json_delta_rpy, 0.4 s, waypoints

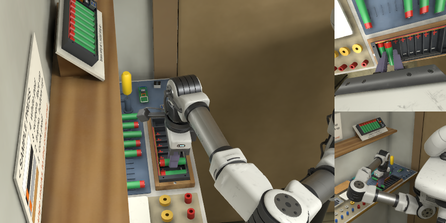R 607 -189 46, 10 -2 -99, -21 -98 0, 17. Camera 899 635 1021, -23 -69 -68, -95 32 0

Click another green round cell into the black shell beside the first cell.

{"arm": {"position": {"x": 0.1, "y": -0.1, "z": -9.5}, "grip": 0.29}}
